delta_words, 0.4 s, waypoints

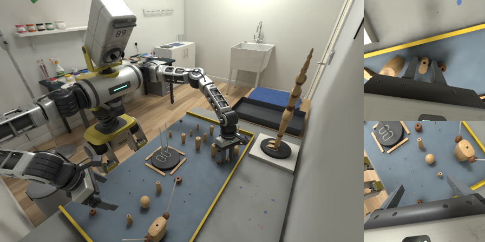R -246 500 348, 41 87 28, 57 0 -82, 110. L 207 616 607, 6 99 -12, -88 0 -47, 34. Base. Camera 643, -1 55 83, 100 2 0

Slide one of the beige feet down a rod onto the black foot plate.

R right 0 tipaway 0 L right 1 down 3 near 1 tipaway 0 close 34 B499500500
